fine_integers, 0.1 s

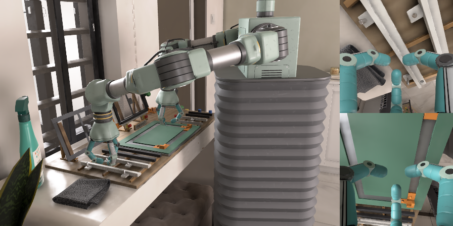R 408 -12 80, 5 -7 -100, -67 74 -9, 33, tips 0 -25 133, 21 12 132, -21 12 132. L 578 319 50, 0 0 -100, -36 -93 0, 23, tips 0 20 133, 17 -10 132, -17 -10 132. Base. Camera 277 1268 504, 9 -96 -28, -100 -8 -3
40846,-1244,8038,-11224,29028,-1297,3264,0,-2472,13250,2106,1170,13225,-2101,1191,13203,57785,31851,5031,30892,-5684,-43,2315,0,1988,13263,1694,-950,13205,-1694,-951,13205,0,0,0

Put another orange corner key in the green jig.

40934,-9361,8516,-14366,27695,-1034,3277,0,-2466,13250,2142,1160,13219,-2123,1171,13195,57781,31882,5023,30905,-5684,-43,2337,0,1990,13265,1719,-965,13221,-1718,-966,13221,-2,10,-2
